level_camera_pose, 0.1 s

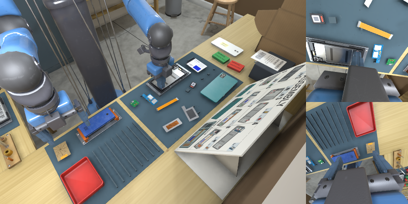R -260 445 244, 0 100 0, -84 0 -55, 94. L 8 548 500, 0 100 0, -76 0 -65, 0. Base. Camera 581, -4 80 60, 100 4 0
R435611311500600500416500445094 L502637375500600500424500435000 B500500500

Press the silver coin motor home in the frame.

hold
